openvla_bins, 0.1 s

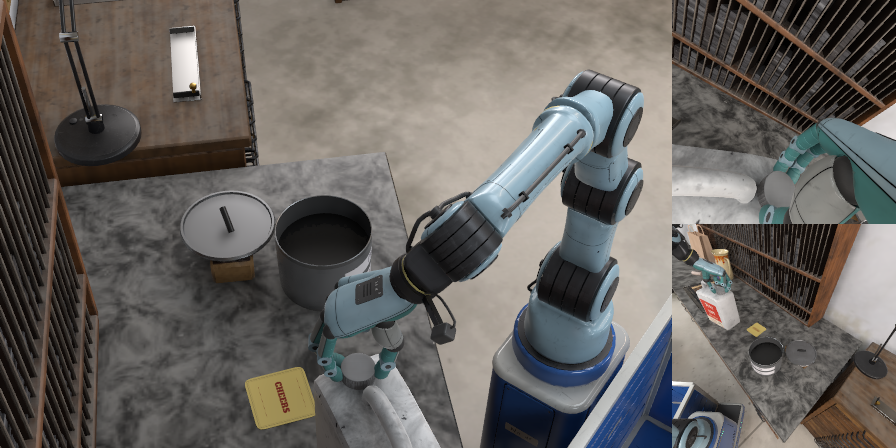R 30 189 1360, 2 68 73, -100 -1 4, 37, tips 23 27 148, 28 83 150, 7 81 149, -12 49 68, -26 49 62. Camera 1378, -2 -69 -72

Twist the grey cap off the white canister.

128 128 127 128 105 104 49 128 128 128 128 128 128 128 128 128 128 128 128 128 128 128
